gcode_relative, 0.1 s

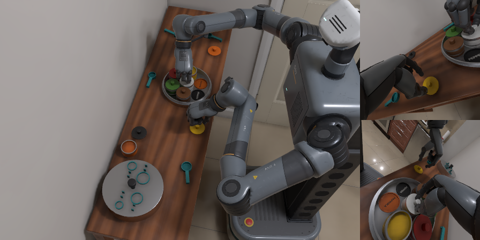R 478 -237 63, 2 0 -100, 1 100 0, 2, tips 14 32 123, 24 55 124, 6 45 63, -14 43 56. L 432 -33 63, 1 1 -100, -100 1 -1, 17, tips 16 -23 124, 26 -69 124, 6 -43 75, -13 -40 67. Base. Camera 491 737 1209, 1 -56 -83, -100 -1 0

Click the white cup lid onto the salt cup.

T1 G91 G1 X0.0 Y0.0 Z0.0 A0.0 B0.0 C0.0 S0.5
T2 G91 G1 X0.0 Y0.0 Z0.0 A0.0 B0.0 C0.0 S16.5
